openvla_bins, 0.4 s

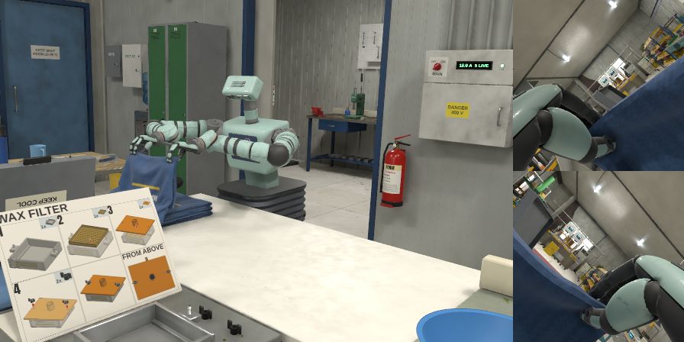R -497 -70 2054, -46 81 -35, -47 -57 -68, 4, tips 13 32 104, 19 48 105, 3 49 105. L -325 -35 1902, -47 81 -35, 47 57 68, 4, tips 14 -32 104, 17 -48 105, 4 -48 105. Base. Camera 1386, 3 -98 -19

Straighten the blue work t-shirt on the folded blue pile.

143 146 150 138 130 120 0 128 128 128 128 128 128 128 128 128 144 147 150 137 130 120 0 128 128 128 128 128 128 128 128 128 128 128 128
